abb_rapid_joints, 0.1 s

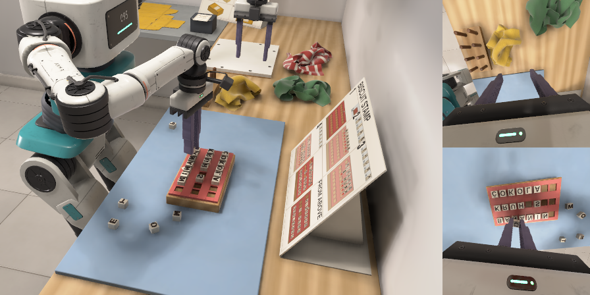R joints 86 49 -82 119 -90 96 85, 389 -190 94, 0 0 -100, -27 -96 0, 17. L joints 125 40 -116 93 -64 87 135, 482 226 204, 0 0 -100, 100 -2 0, 77. Torso joints 291. Base. Camera 602 -1035 664, -13 83 -55, 98 19 5
T_ROB_R: MoveAbsJ [85.8,49.3,-81.8,119.1,-89.8,95.5,85.1], vmax, fine, tool0;
T_ROB_R: g_MoveTo 17.0;
T_ROB_L: MoveAbsJ [124.9,40.3,-116.5,92.8,-64.3,86.8,134.7], vmax, fine, tool0;
T_ROB_L: g_MoveTo 76.5;
Set_torso [291.5];
Set_base [0.0,0.0,0.0];

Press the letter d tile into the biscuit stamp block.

T_ROB_R: MoveAbsJ [86.6,51.7,-83.2,115.2,-90.2,94.6,98.1], vmax, fine, tool0;
T_ROB_R: g_MoveTo 0.0;
T_ROB_L: MoveAbsJ [124.8,40.3,-116.6,92.9,-64.4,86.6,134.8], vmax, fine, tool0;
Set_torso [293.2];
Set_base [0.1,0.1,0.0];
